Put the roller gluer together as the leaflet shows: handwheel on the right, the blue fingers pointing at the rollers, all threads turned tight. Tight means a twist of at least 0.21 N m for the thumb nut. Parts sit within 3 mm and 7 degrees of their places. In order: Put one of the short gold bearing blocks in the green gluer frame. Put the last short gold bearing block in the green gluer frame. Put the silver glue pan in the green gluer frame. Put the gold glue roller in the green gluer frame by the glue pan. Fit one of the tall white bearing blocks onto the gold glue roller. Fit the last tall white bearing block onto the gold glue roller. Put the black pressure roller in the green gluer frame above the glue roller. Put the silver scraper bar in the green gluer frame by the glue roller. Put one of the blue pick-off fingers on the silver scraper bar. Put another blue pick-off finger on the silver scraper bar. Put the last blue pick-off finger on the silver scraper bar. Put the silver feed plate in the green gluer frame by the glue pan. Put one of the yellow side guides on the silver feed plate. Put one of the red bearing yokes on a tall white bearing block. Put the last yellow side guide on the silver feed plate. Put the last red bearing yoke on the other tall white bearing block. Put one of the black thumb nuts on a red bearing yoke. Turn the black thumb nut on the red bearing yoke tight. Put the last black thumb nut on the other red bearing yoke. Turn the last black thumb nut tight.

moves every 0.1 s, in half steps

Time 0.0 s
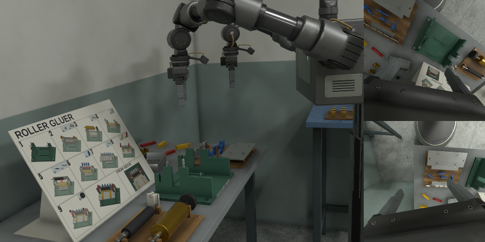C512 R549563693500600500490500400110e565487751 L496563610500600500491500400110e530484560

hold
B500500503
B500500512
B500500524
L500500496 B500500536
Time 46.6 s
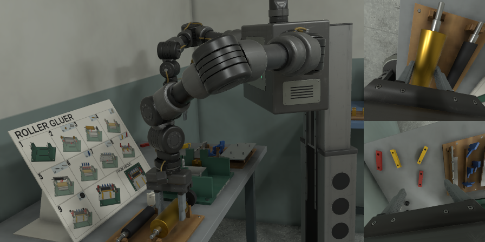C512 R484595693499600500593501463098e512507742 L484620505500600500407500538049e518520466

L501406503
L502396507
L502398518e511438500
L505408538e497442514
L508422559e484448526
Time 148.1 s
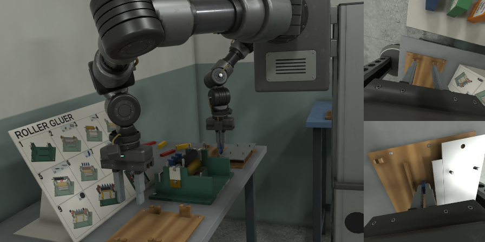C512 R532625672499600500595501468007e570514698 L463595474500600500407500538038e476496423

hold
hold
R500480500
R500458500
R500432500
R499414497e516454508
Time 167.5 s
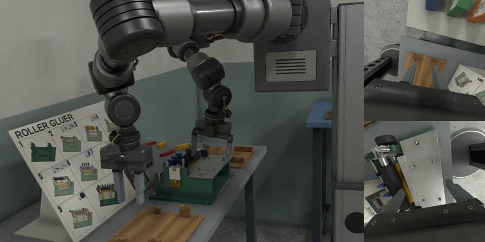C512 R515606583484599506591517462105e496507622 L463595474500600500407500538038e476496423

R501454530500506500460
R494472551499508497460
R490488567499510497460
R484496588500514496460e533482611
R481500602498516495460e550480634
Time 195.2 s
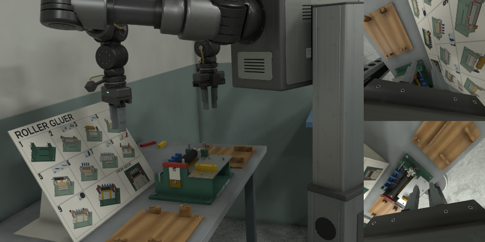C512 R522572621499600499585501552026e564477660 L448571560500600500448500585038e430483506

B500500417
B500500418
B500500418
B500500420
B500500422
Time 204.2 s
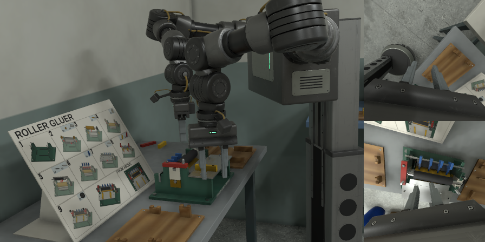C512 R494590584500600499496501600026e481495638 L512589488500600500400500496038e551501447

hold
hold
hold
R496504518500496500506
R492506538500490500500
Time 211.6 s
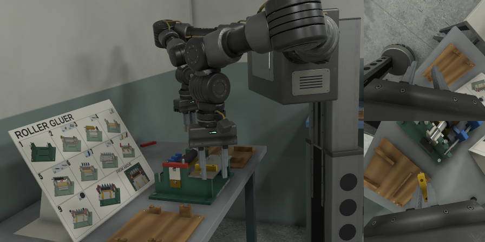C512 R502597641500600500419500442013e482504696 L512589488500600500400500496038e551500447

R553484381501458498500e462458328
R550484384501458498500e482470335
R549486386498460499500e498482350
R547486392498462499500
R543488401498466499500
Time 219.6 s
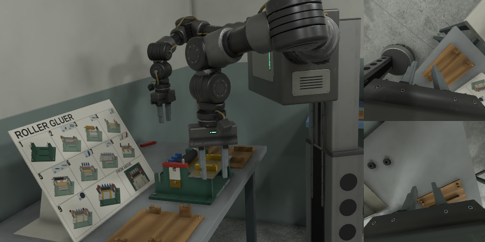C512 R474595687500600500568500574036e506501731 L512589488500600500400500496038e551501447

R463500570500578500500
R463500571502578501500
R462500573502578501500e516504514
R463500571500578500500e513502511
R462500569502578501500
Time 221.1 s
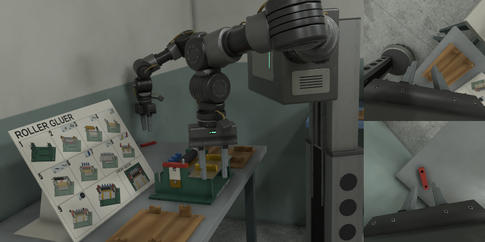C512 R451615732501600499564499423036e505517731 L512589488500600500400500496038e551500447

R501560498
R501538498
R503518499
hold
R500500500
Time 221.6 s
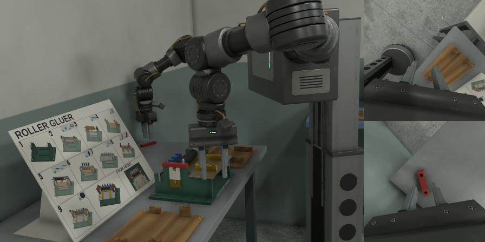C512 R451624732501600500565499424036e504522729 L512589488500600500400500496038e551500447

hold
hold
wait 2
R498516499499500502500
R494532500499502502500
R496538500
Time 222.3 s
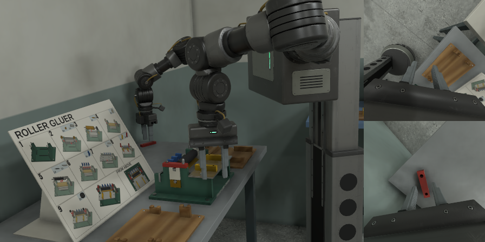C512 R451628732500600500564500423036e503525728 L512589488500600500400500496038e551500447

R498530499
R500516500
hold
hold
R500500500502500501472
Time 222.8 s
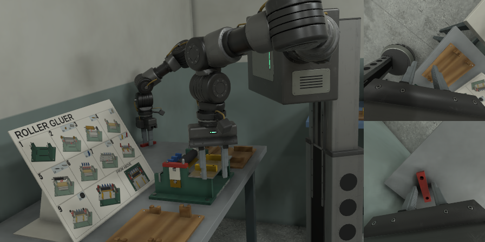C512 R451632732500600500564500423036e502527726 L512589488500600500400500496038e551500447

hold
hold
hold
hold
hold
hold
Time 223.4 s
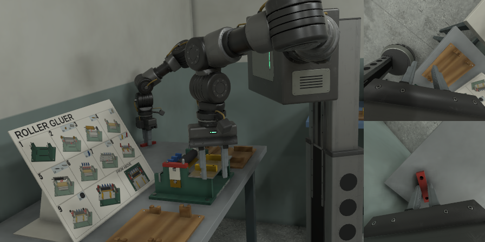C512 R450632732500600500564501423017e502527726 L512589488500600500400500496038e551500447

hold
R501482498
R504462495500498500500
R508448484500492500500
R516446468498484499500e516456521
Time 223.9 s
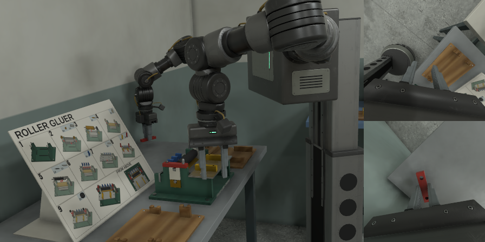C512 R451625730499600500566501425017e504523729 L512589488500600500400500496038e551500447

R524458451498474499500
R532470437500468500500
R540474417500458500500
R547472402499450497500
R551470391499446497500e494476498
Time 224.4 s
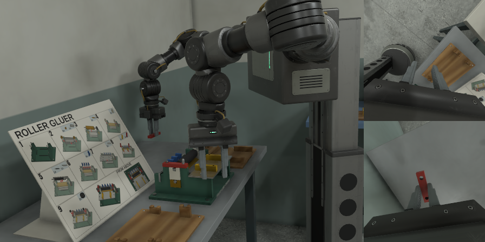C512 R461615708500600500589500455017e508515733 L512589488500600500400500496038e551500447

R554468390500444500500e489476489
R555468388500444500500e480480480
R553468387499444497500e469482469
R552470389499444497500e460482457
R553470387499444497500e454480447
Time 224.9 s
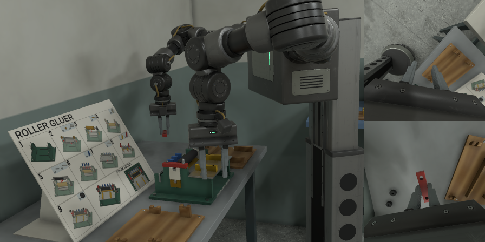C512 R476607678499600500600501506017e502510727 L512589488500600500400500496038e551500447

R553468387500444500500e448478434
R555468388500444500500e445478424
R555468388499444497500e444476411
R553470387499444497500e444476398
R553468387500444500500e447474384
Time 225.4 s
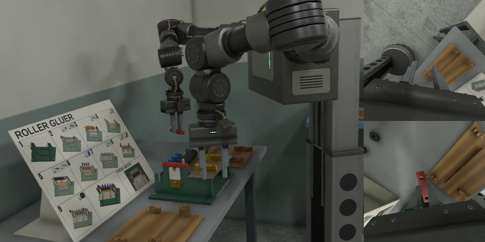C512 R490598648500600500583500555017e487503705 L512589488500600500400500496038e551500447

R554468390500444500500e455474374
R553470392499446497500e466474374
R551472397499448497500
R544476412500454500500
R535482430500464500500
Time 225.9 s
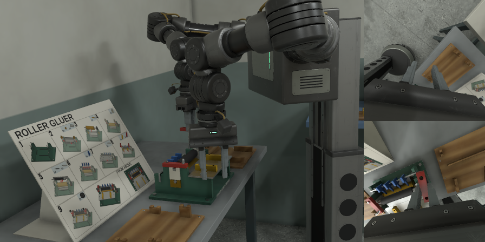C512 R502591621500600500549500587017e478496673 L512589488500600500400500496038e551500447

R527502444498472499500
R520522458498480499500
R511532476498488499500
R503528493500496500500
R500518500
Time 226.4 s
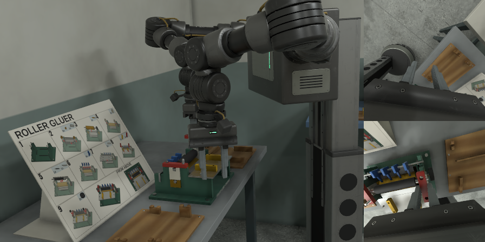C512 R506597614500600500538500593017e476501660 L512589488500600500400500496038e551500447

hold
hold
hold
hold
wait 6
R500502500
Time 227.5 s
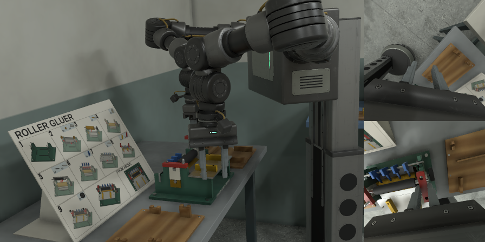C512 R506597614500600500538500593017e476502660 L512589488500600500400500496038e551500447

R502506501
R502510501499498502500
R500512500
R500512500
R500510500
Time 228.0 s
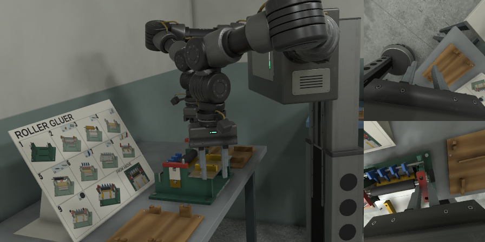C512 R506600614500600500537501593017e476505660 L512589488500600500400500496038e551500447

R500510500
R500512500
R500512500
R500510500
R502510501
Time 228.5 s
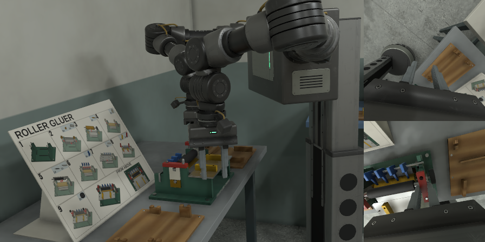C512 R506603614499600500537501593017e476507659 L512589488500600500400500496038e551500447

R502512501
R500512500
R500510500
R500510500
R500510500
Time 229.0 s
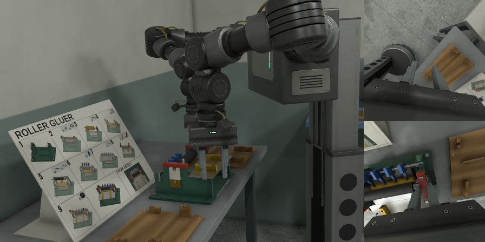C512 R506606614499600500537501593017e476510659 L512589488500600500400500496038e551500447

hold
hold
R499502502500500500510
R499502502500500500509
hold
hold
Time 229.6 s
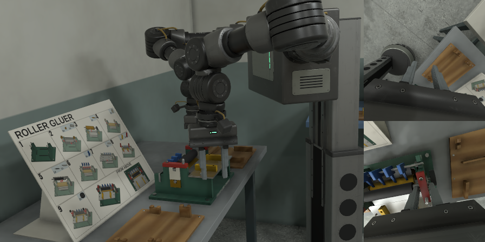C512 R506606614500600500537501593026e476511659 L512589488500600500400500496038e551500447

hold
hold
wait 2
R500482500e500476500
R499466502
R493456512500494500500
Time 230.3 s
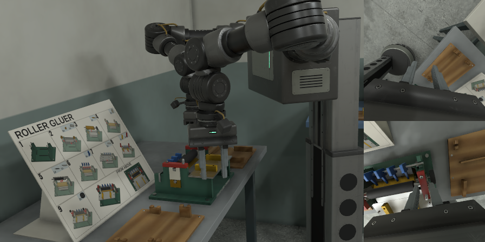C512 R506602614499600499537501593026e476507659 L512589488500600500400500496038e551500447

R485456524501490498519
R473472539501482498500
R463492553500476500500
R450506565500470500500
R436512570500464500500
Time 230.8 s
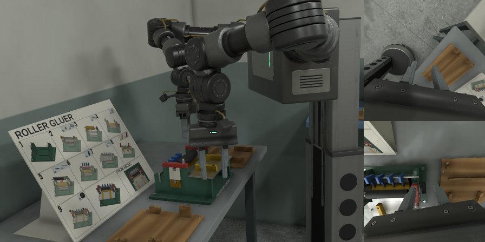C512 R496598627500600500516500599045e477502676 L512589488500600500400500496038e551500447

R418516570500458500500
R405516565500454500500e520502578
R394516555500452500500
R390516544500452500500
R387516539500452500500
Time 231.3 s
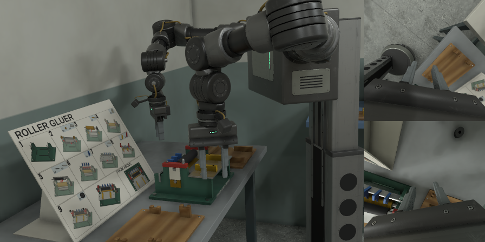C512 R469602643501600500474501596045e482504694 L512589488500600500400500496038e551500447

R387516535499454502500
R386516532501454503500e492500476
R386516532501454503500
R391514528499456502500
R405516525499462502500
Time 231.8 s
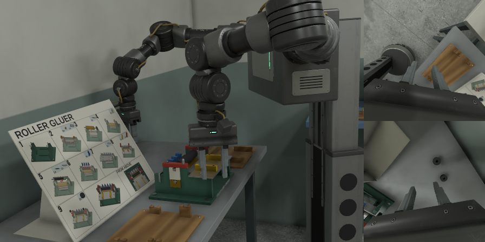C512 R439607652501600500437501578045e480506688 L512589488500600500400500496038e551500447

R418528521501468503500e485538454
R434544518501472503500e488552453
R453560510500480500500e491566454
R471564504499488502500e494562464
R489554500e496548477
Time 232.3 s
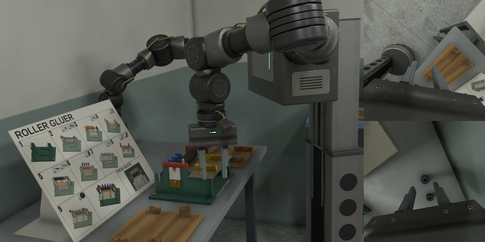C512 R425620656501600500424501565045e477520677 L512589488500600500400500496038e551501447

R498536499501498503500e499530487
R503520499
hold
hold
hold
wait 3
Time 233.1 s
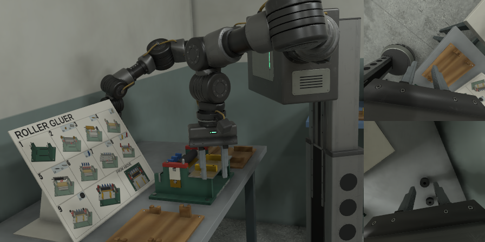C512 R426623656500600500424500565045e477523675 L512589488500600500400500496038e551500447

R498508499500510500500
R498518499500518500500
R498526499498518499500
R498528499498514499500
R500526500500508500500
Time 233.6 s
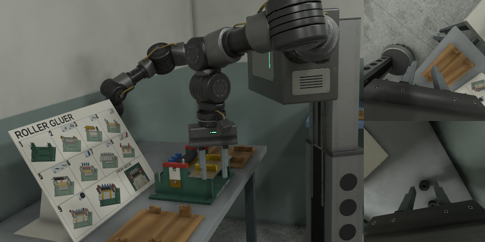C512 R425628656500600499432501573045e477528673 L512589488500600500400500496038e551500447

R500522500
R500514500
hold
hold
R500498500500500500470
hold
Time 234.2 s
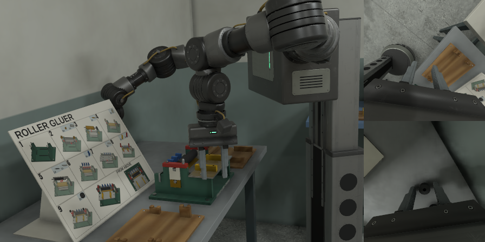C512 R425631656500600500433500574045e478531671 L512589488500600500400500496038e551500447

hold
hold
hold
hold
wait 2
R500480500
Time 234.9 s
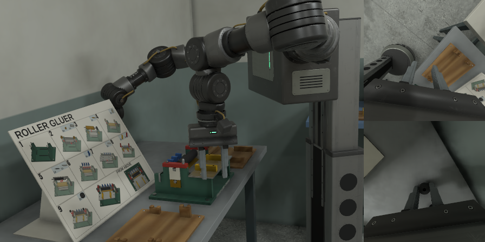C512 R425631656500600500433500574026e478531671 L512589488500600500400500496038e551500447

R500458500
R500428500
R502408501
R500386500
R502380501
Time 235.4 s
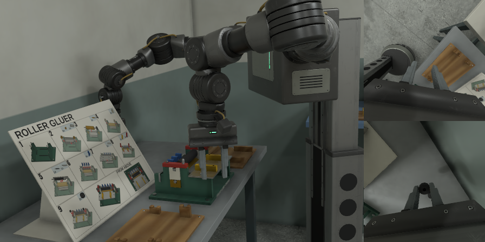C512 R425611656500600500433500574026e477516678 L512589488500600500400500496038e551500447

R508384496500498500500
R517394489500492500500
R538416478501482498500
R558434464501472498500
R573460453501462498500
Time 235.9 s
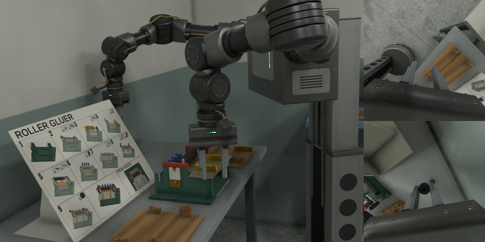C512 R432586651499600500424499565026e480497685 L512589488500600500400500496038e551500447

R586482442499456497500
R597496436499452497500
R602502431499448497500e503482493
R608504427501444498500
R608502423501444498500
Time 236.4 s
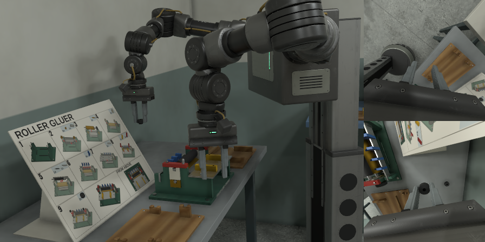C512 R458584634500600500403500525026e481492685 L512589488500600500400500496038e551501447

R602502414499442497500
R593504405499440497500
R578504394498440499500
R566504386500442500500
R553504381501442498500
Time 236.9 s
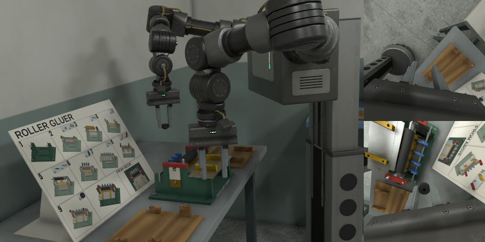C512 R480584608500600500404500472026e479491663 L512589488500600500400500496038e551500447

R542504377501444498500e511496372
R530502379498446499500e521492380
R528502385498450499500e527498388
R524508402497458501500
R519516420497464501500
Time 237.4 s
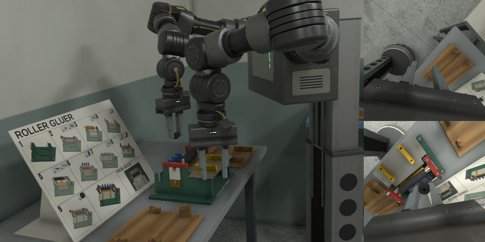C512 R488585579501600501426501433026e484490632 L512589488500600500400500496038e551500447

R513534441500474500500
R508550460500482500500
R503548480
R500536494
R500518500
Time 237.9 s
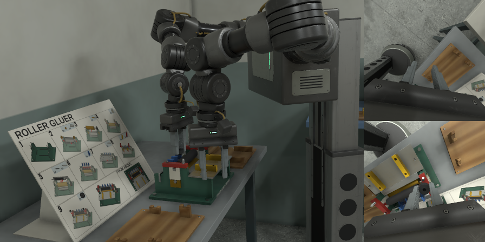C512 R490596566500600500439501421026e487498621 L512589488500600500400500496038e551500447

hold
hold
hold
hold
R499500502
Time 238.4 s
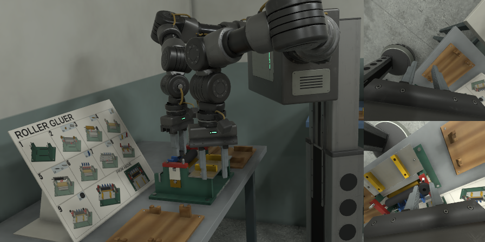C512 R491597567500600500439500421026e487499621 L512589488500600500400500496038e551500447

hold
hold
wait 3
R503500499
R506502496
R508502495
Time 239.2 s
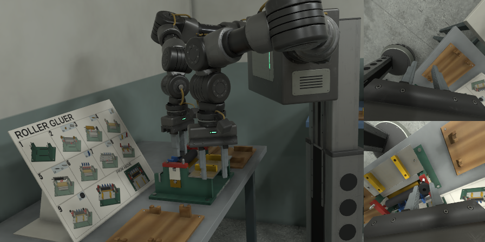C512 R491597566500600500439500421026e487499620 L512589488500600500400500496038e551500447

R511502493
R511502493497498501500
R508504496
R503508499500500500500
R500510500
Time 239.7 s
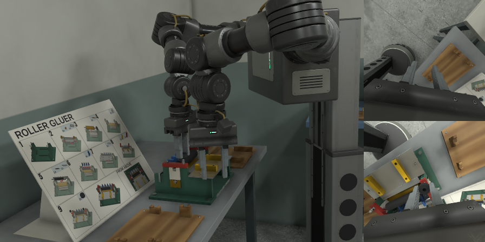C512 R493598565500600499440499420026e487500619 L512589488500600500400500496038e551500447

R500512500
R500512500
R500510500
R500510500
hold
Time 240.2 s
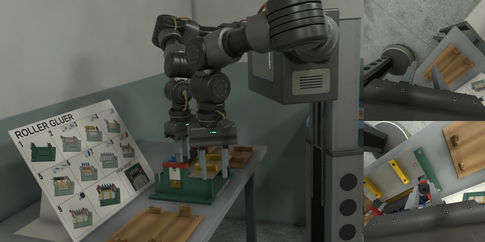C512 R493601565500600500440500420026e487502619 L512589488500600500400500496038e551500447

R500502500
hold
hold
R500502500500516500500
R500502500500554500500
R500502500499586502500
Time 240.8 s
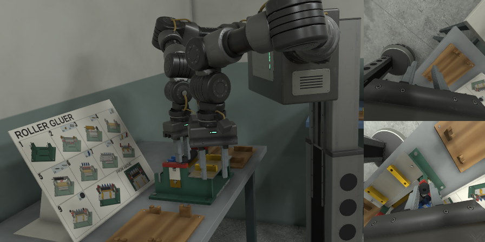C512 R493601565500600500421500439026e487504619 L512589488500600500400500496038e551500447

R500500500499600502500
R500500500500602500500
R499500502500602500500
R499502502499602502500
R500502500499602502500
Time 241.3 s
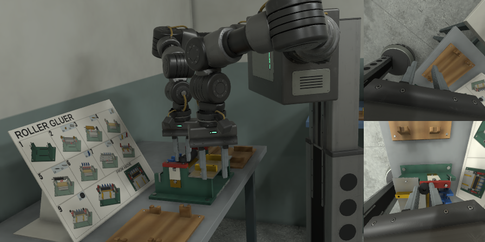C512 R493601565500600500404500528026e485511621 L512589488500600500400500496038e551500447

R500502500500600500500
R502502501500600500500
R502502501499602502500
R502502501500602500500
R502502501500600500500
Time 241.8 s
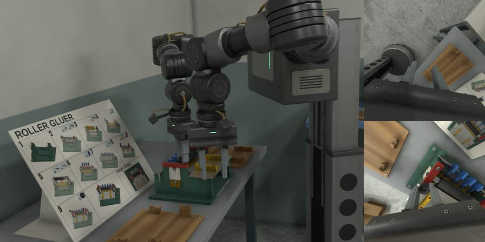C512 R493601565500600500466500594026e485517622 L512589488500600500400500496038e551500447

R502500501500602500500
R502500501500602500500
R502502501500602500500
R502502501500600500500
R502502501500602500500
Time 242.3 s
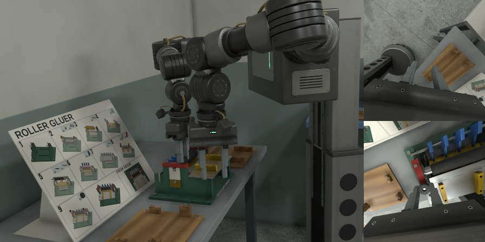C512 R493601565500600500556500583026e485521622 L512589488500600500400500496038e551500447

R502500501500600500500
R502502501500600500500
R502502501500600500500
R502502501500602500500
R502502501501602498500
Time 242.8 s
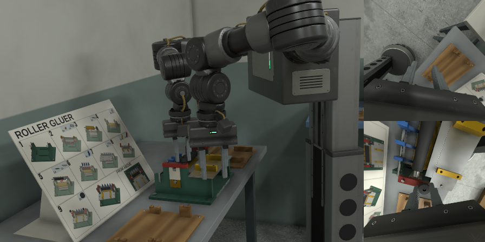C512 R493601565500600500600500503025e485521623 L512589488500600500400500496038e551500447

R500502500501600498500
R500502500500600500500
R500500500500602500500
R500500500500598500500
R500500500500564500500
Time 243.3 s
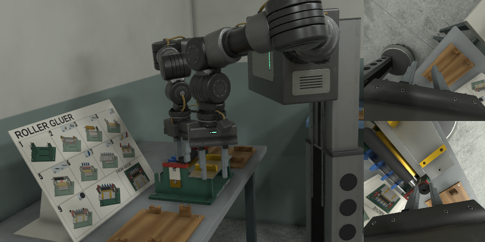C512 R493602565500600500565500424025e485522623 L512589488500600500400500496038e551500447

hold
R500500500500504500500
hold
R500500500500500500510
R500500500500500500509
